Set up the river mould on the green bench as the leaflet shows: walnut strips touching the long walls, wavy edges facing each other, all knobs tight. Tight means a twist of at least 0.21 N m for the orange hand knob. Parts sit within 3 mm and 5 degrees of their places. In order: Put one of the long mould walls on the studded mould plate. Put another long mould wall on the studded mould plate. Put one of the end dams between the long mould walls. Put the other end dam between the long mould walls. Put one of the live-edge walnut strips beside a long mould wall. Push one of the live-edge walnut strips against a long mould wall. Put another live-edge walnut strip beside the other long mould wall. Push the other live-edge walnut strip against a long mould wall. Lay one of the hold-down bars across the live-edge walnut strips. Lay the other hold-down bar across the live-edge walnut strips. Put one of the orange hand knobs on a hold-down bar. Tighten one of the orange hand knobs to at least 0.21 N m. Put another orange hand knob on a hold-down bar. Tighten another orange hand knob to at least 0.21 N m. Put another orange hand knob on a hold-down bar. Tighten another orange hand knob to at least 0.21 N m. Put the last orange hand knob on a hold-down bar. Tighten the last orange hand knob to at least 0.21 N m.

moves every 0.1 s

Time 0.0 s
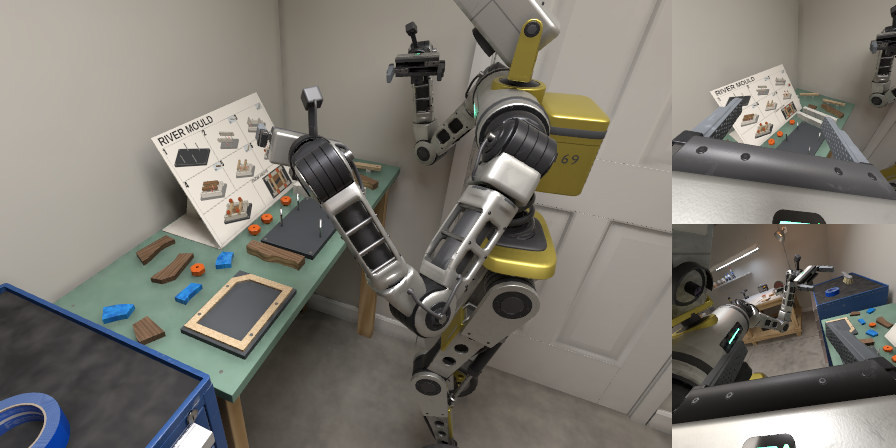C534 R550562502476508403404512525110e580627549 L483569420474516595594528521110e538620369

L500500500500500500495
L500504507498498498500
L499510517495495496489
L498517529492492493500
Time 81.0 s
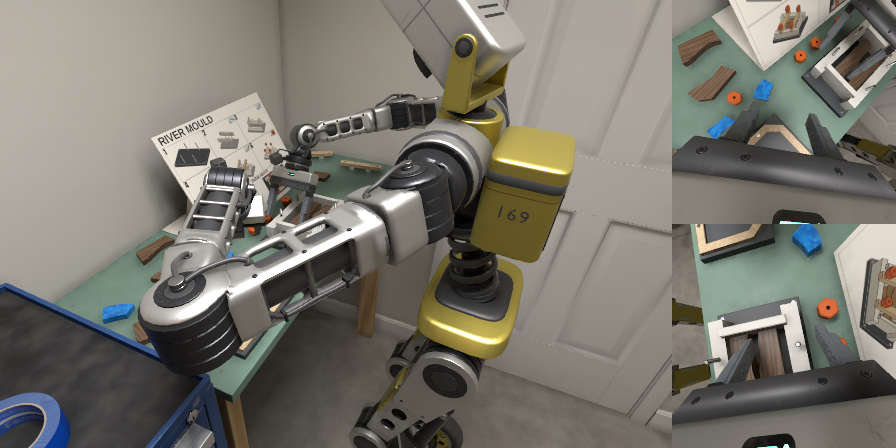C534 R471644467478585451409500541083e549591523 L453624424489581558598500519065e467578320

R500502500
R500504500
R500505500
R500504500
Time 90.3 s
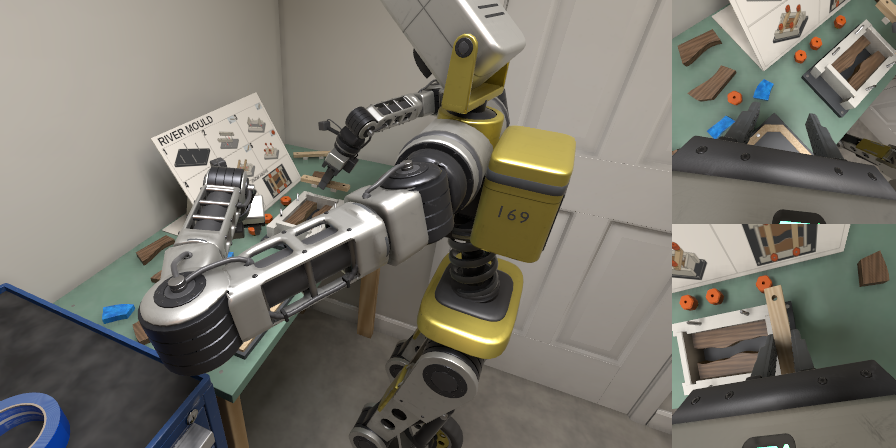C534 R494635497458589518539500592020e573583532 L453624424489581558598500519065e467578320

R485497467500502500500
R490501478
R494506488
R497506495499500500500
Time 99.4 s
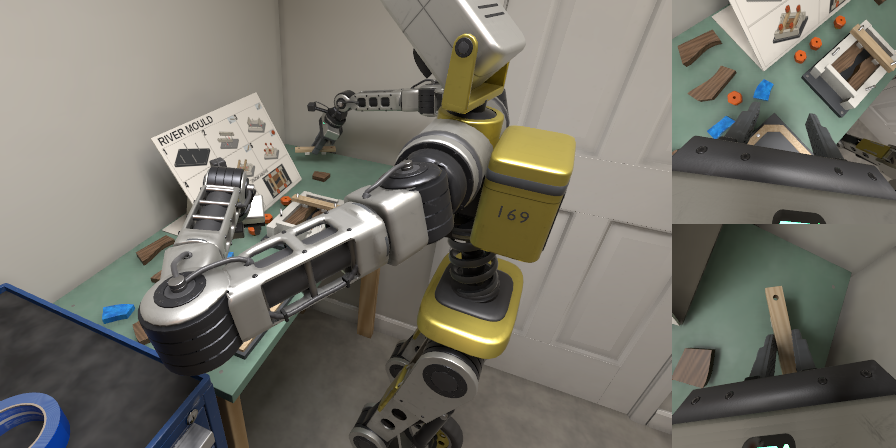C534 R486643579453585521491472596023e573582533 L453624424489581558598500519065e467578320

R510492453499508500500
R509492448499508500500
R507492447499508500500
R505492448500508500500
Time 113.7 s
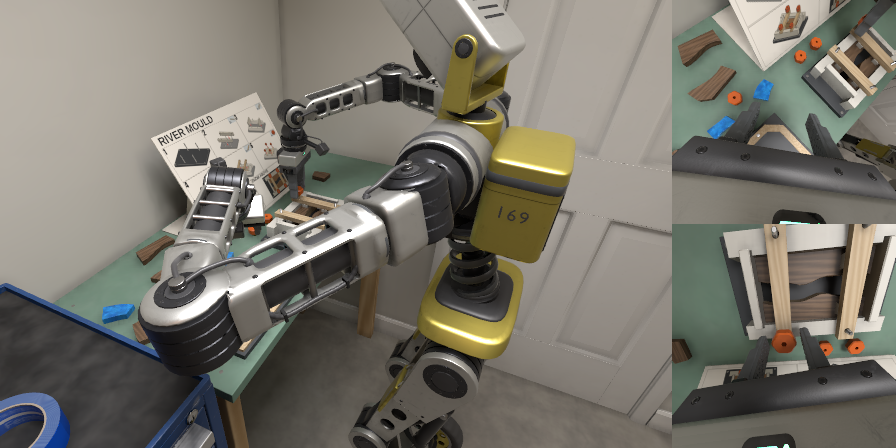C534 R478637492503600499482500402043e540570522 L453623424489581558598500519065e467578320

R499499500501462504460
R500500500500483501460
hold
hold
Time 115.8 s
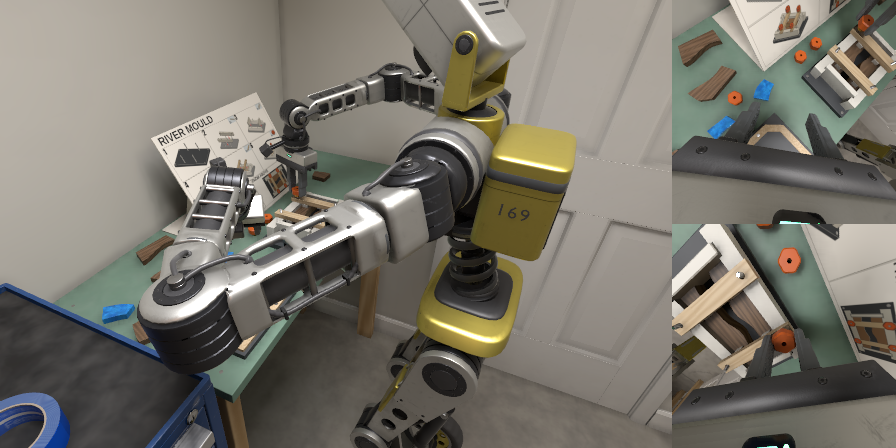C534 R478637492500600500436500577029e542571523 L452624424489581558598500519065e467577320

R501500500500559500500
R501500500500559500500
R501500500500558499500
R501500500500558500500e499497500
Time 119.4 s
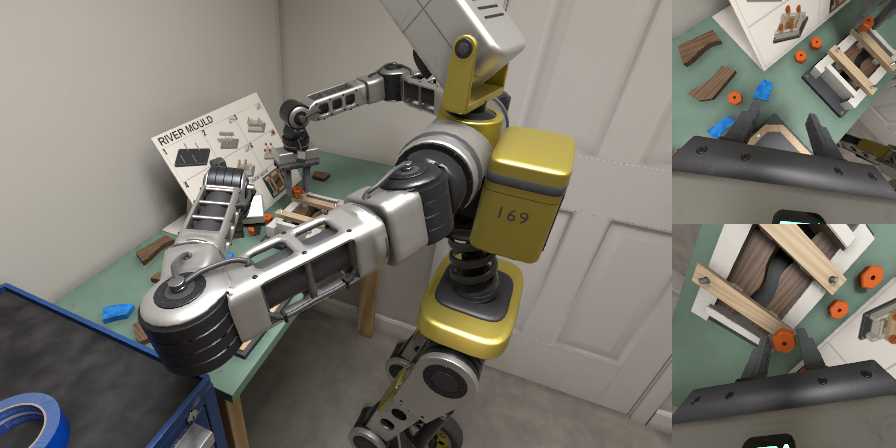C534 R478637492500600500416500446037e542570523 L453623424489581558598500519065e467578320

R500500500500441500500
R500501500500441499500
R500501500500442499462
R500500500500457500500
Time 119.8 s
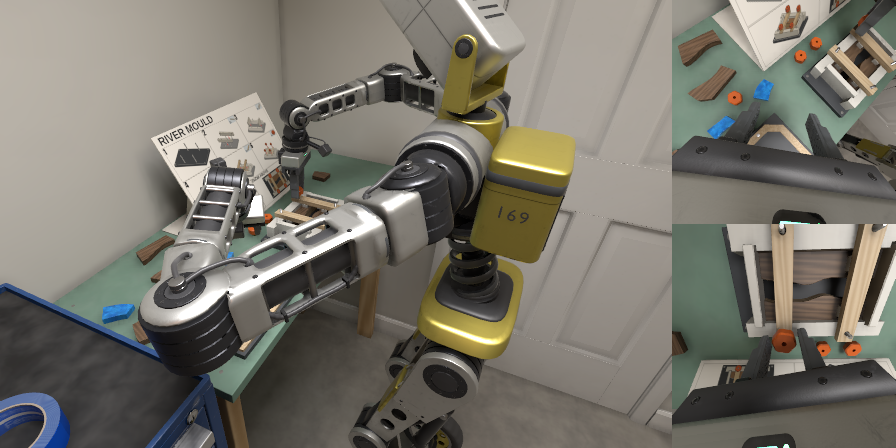C534 R478638492500600500489500401030e541571523 L453624424489581558598500519065e467578320

R500500500500481500500
hold
hold
R500500500500500500500
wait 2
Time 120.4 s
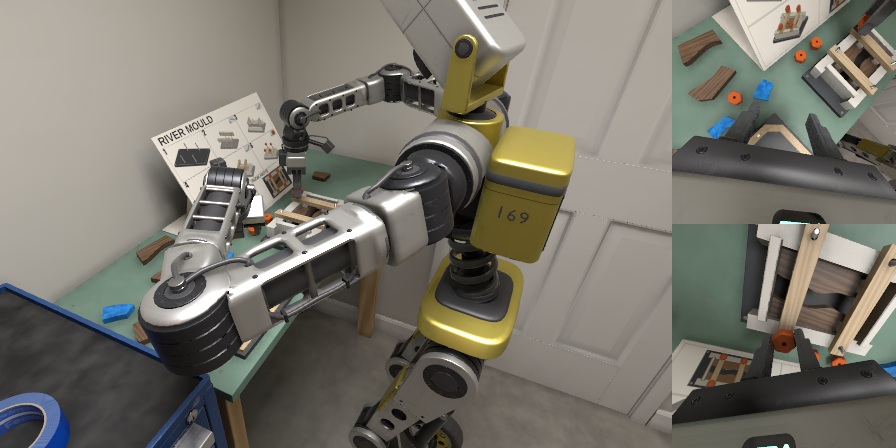C534 R478638492500600500506500400029e542571523 L453624424489581558598500519065e467578320

R500500500500525500500e500497500
R500500500500550500500
R500500500500558500500
R500500500500558500500
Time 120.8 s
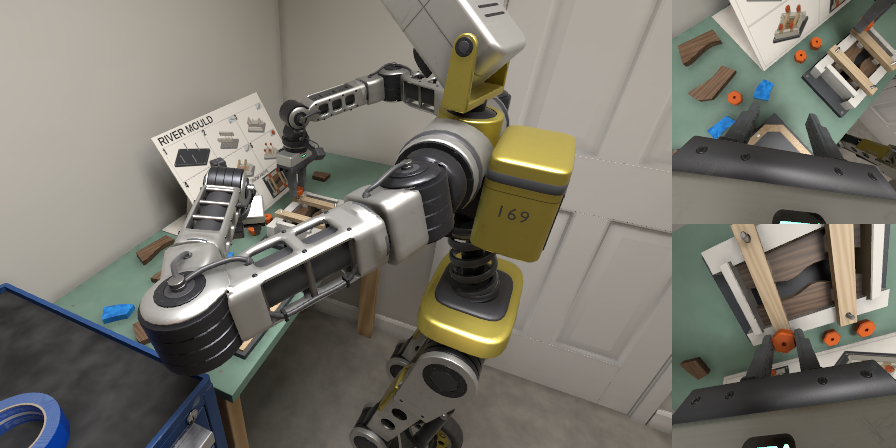C534 R478638492500600500440500420029e541570523 L453624424489581558598500519065e467578320

R500500500500558500500
R500500500500559501500
R500500500500559501500e499497500
R500500500500559500500
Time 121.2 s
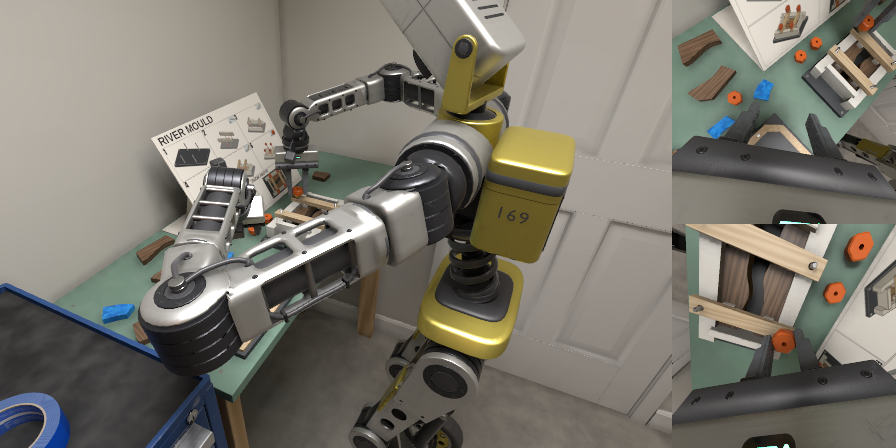C534 R478638492500600500400500496029e541570523 L453624424489581558598500519065e467578320

R500500500500559500500
R500500501500558500500
R500500501501558500500
R501500500501559500500
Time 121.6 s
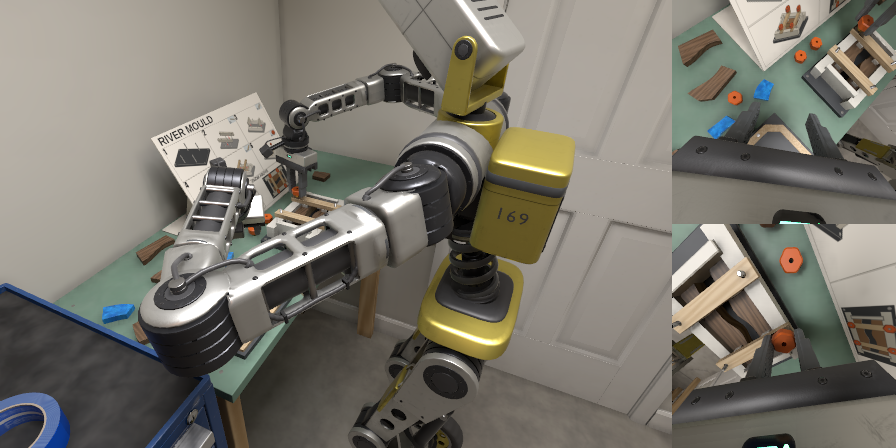C534 R478638492500600500434500575029e541571523 L452624424489581558598500519065e467578320

R501500500501559500500
R501500500501559500500
R501500500501559500500
R501500500501559500500e500497500
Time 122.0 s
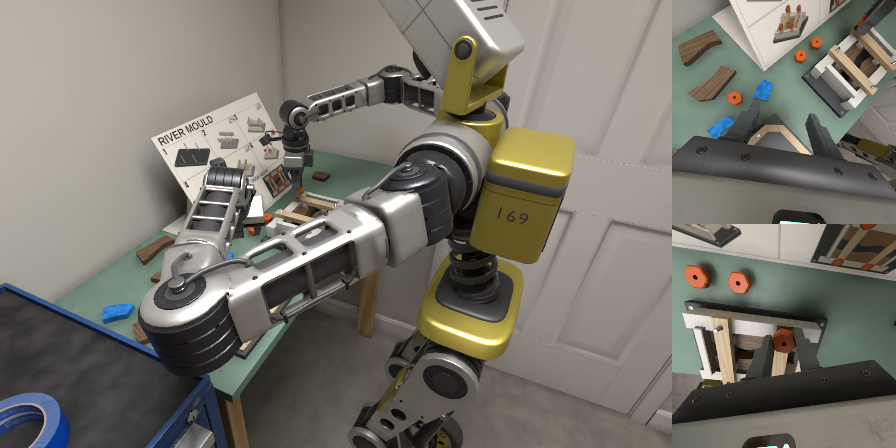C534 R478638492500600500518500598029e542572523 L452624424489581558598500519065e467578320

R501500500501558500500
R501500500501558500500
R501500500501559500500
R501500500500559500500
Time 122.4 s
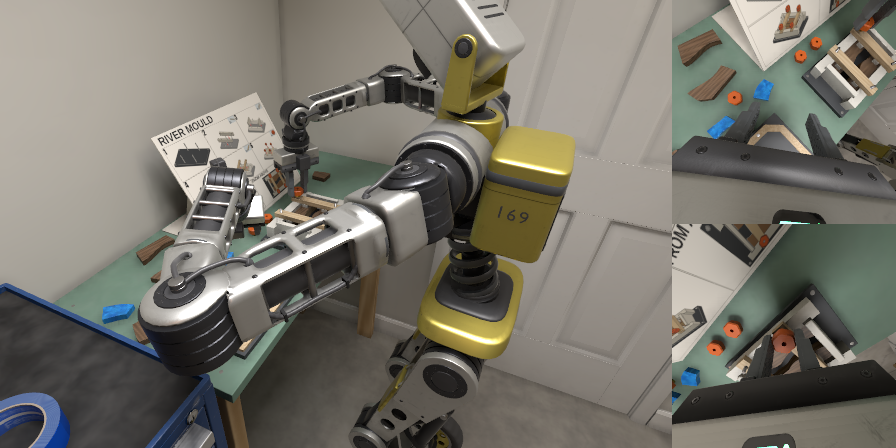C534 R478638492500600500588501548029e542572523 L452624424489581558598500519065e467578320

R501500500500559500500
R501500500500559499500
R500500500500558499500e498499499
R500500500500554500500
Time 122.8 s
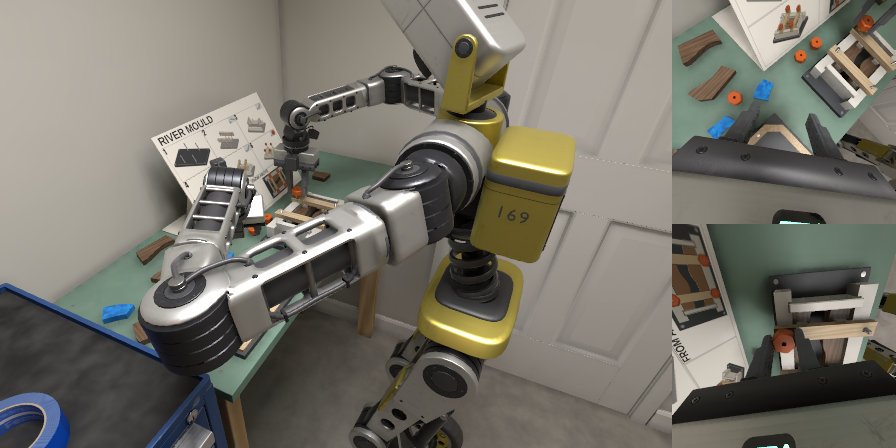C534 R478638492500600500593500463029e542572523 L453624424489581558598500519065e467578320

R500500500500534500500
R500500500500512500510
R500500500500502500508
hold
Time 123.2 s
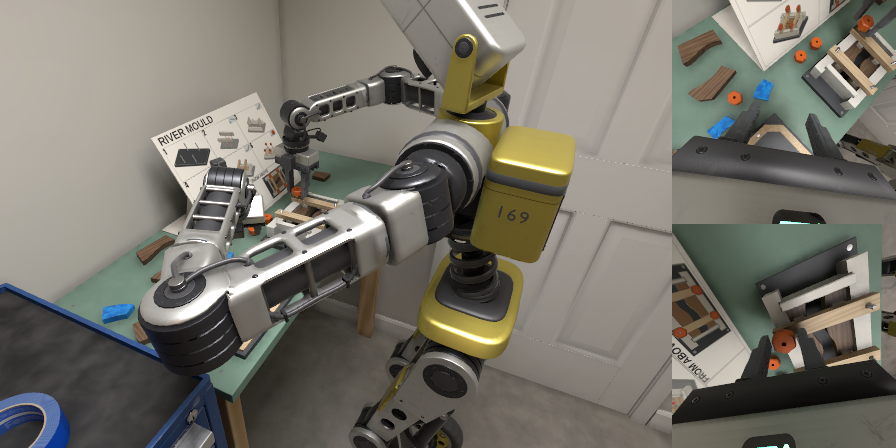C534 R478638492500600500583500445037e542572523 L453624424489581558598500519065e467578320

hold
R500499500500496500500
R500499500500475500500
R500500500500453500500
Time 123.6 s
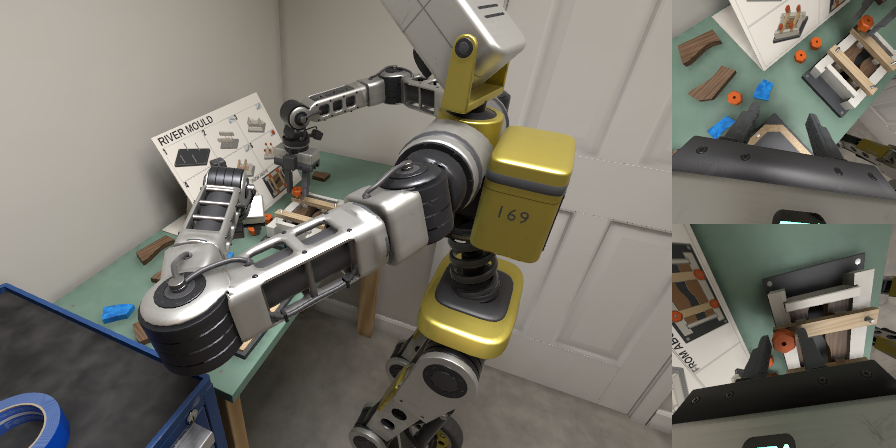C534 R478638492500600500595500469037e542572523 L453624424489581558598500519065e467578320

R500500500500444500500
R500500500500442500500
R500500500500441500500e500496500
R500500500500441500500
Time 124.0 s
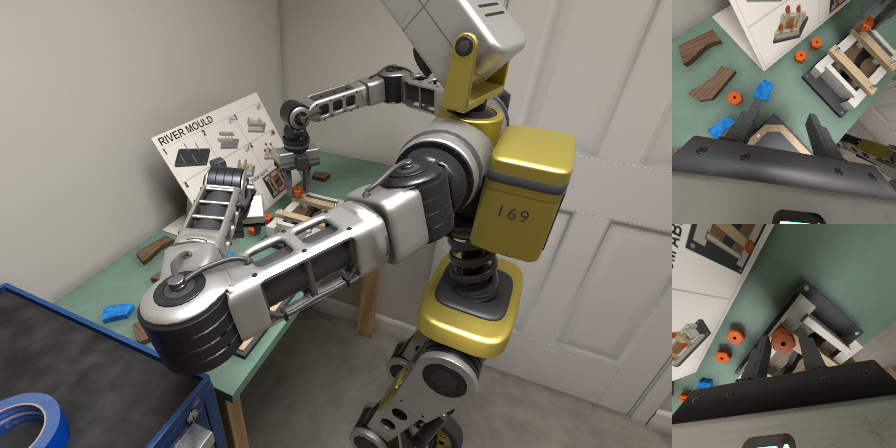C534 R478638492500600500585500553037e542572523 L452623424489581558598500519065e467578320

R500500500500441500500
R500501500500441500500
R500500500500442500500
R500500500500442500500
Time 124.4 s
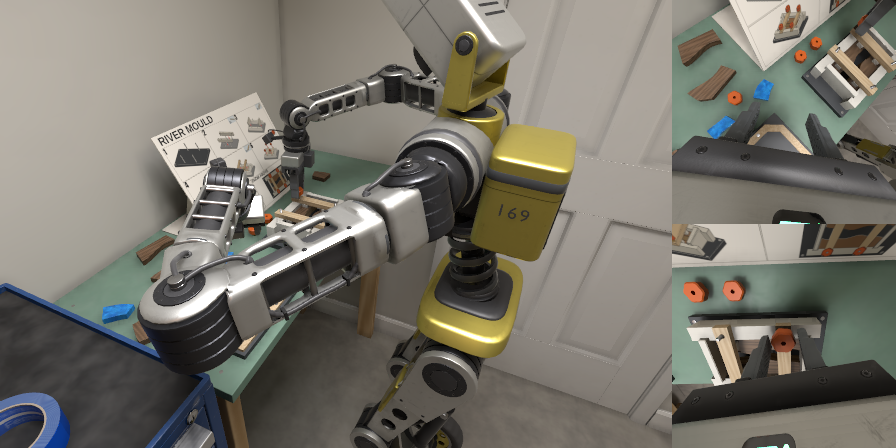C534 R478638492500600500512500599037e542572523 L453624424489581558598500519065e467577320

R500500500500441500500
R500500500500441500500
R500500500500441500500
R500500500500441500500e499495500
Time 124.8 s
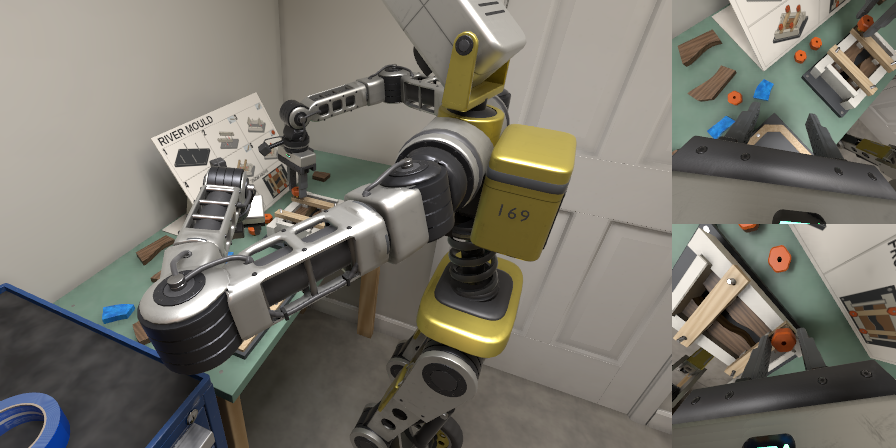C534 R478638492500600500429500571037e542572523 L453624424489581558598500519065e467577320

R500500500500442500500
R500499500500442500500
R500499500500441500500
R500500500500441500500
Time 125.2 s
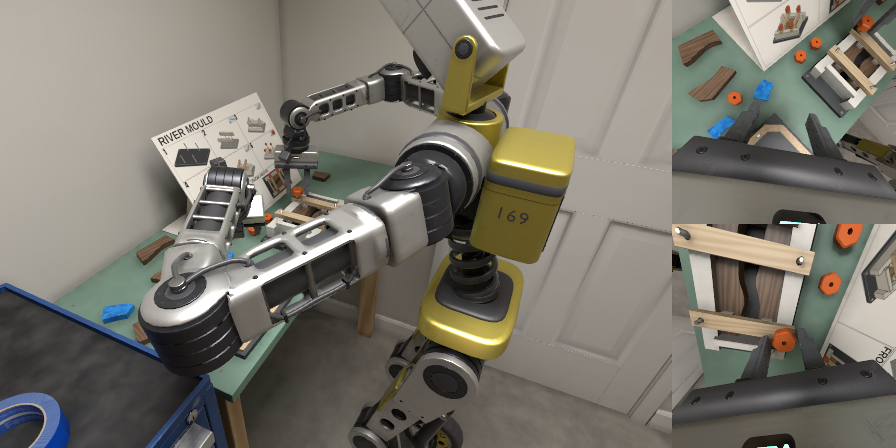C534 R478638492500600500401500490037e542571523 L453623424489581558598500519065e467578320

R500500500500441499500
R500500500500442499500
R500500500500442500500
R500501500500441500500
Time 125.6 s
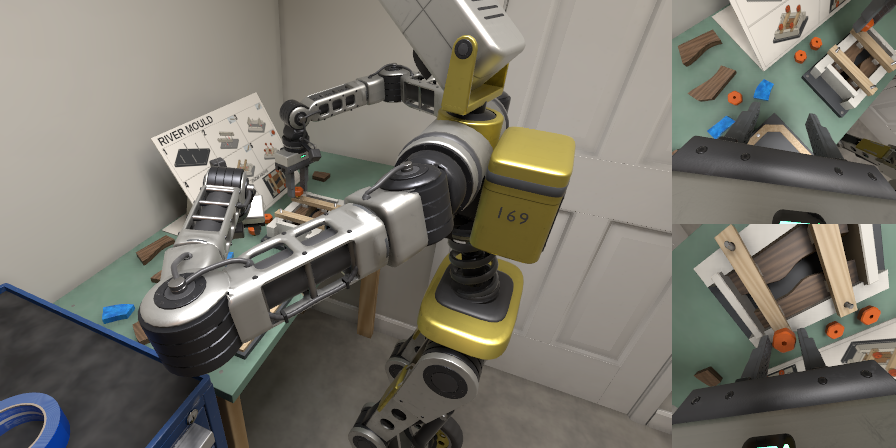C534 R478638492500600500445500416037e542571523 L453624424489581558598500519065e467578320

R500501500500441500500e500497500
R500500500500446500462
R500499500500466500500
R500500500500488499500
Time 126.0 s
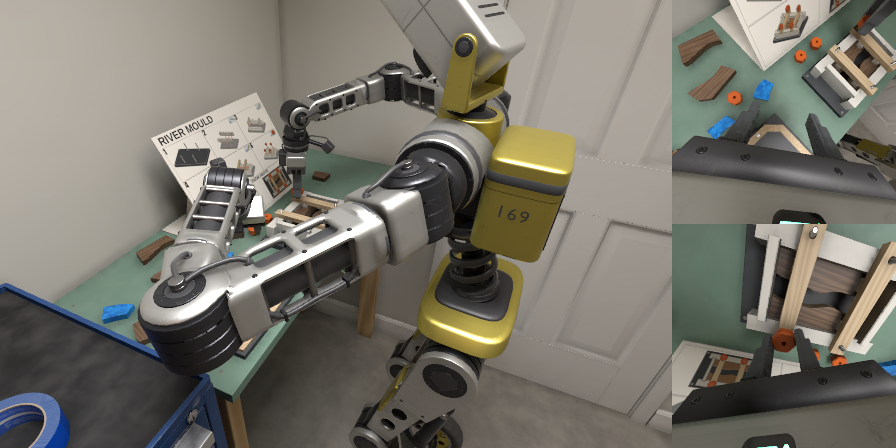C534 R478638492500600500506500400029e542570523 L453624424489581558598500519065e467578320

hold
hold
hold
R500500500500525500500
R500500500500550500500
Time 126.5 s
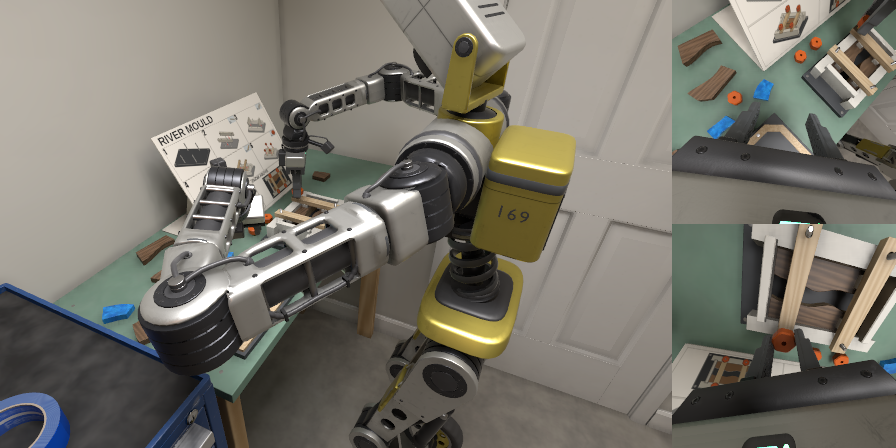C534 R478638492500600500491500400029e541570523 L453624424489581558598500519065e467578320

R500500500500558500500
R500500500500558500500
R500500500500559500500e500499500
R500500500500559500500
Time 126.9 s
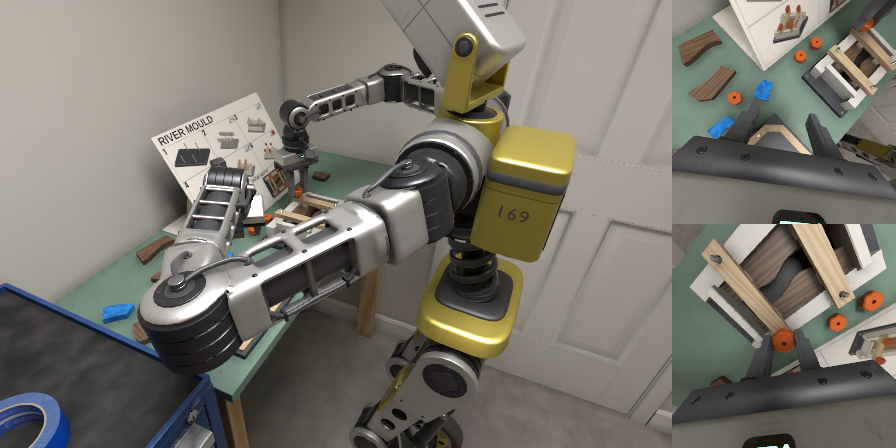C534 R478638492500600500417500444029e542571523 L453623424489581558598500519065e467578320

R500500500500558500500
R500500500500559500500
R500500500500559500500
R500500500501559500500e500499500
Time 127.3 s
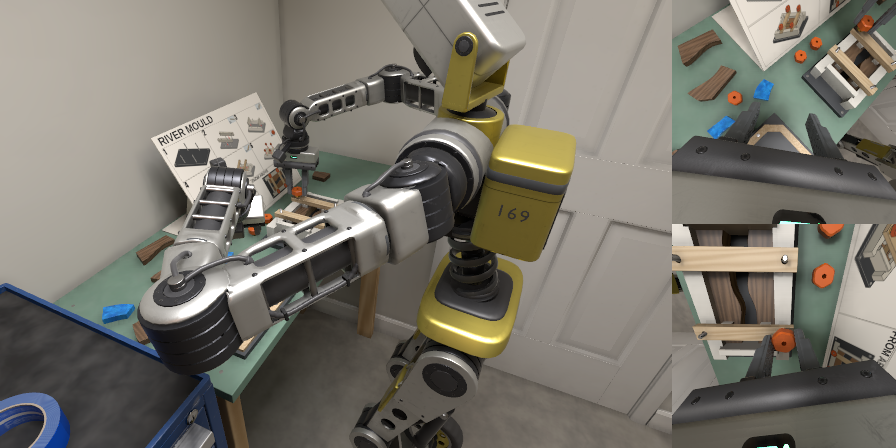C534 R478638492500600500404500529029e542571523 L453624424489581558598500519065e467578320

R500500500501559500500
R500500500500558500500
R500500500500558500500e500498500
R500500500501559500500
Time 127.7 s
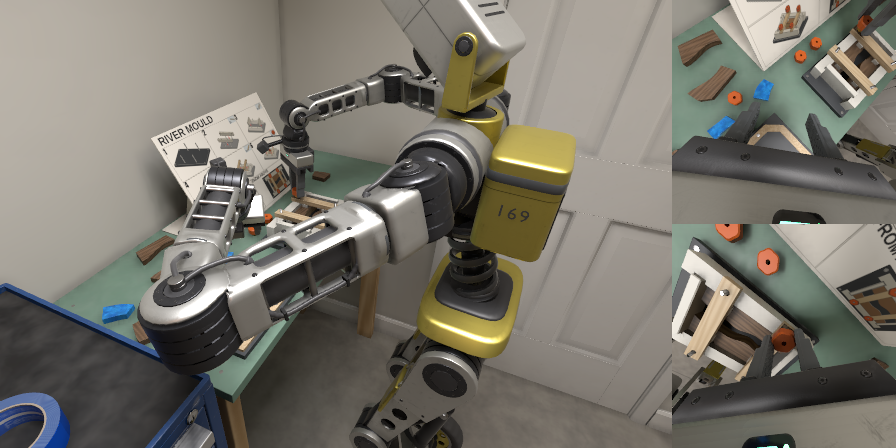C534 R478638492500600500462500593029e542571523 L453623424489581558598500519065e467577320

R500500500501559500500
R500500500501559500500
R500500500501559500500
R500500500501559500500
